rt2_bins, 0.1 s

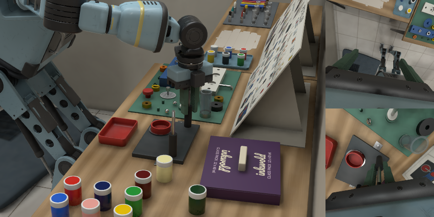R 583 -399 67, 1 -2 -100, 69 73 -1, 19. L 353 238 356, 0 0 -100, 0 -100 0, 110. Camera 849 -1649 703, -23 86 -45, 96 26 1

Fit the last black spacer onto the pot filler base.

0 128 128 128 128 128 128 188 128 128 128 128 128 128 0
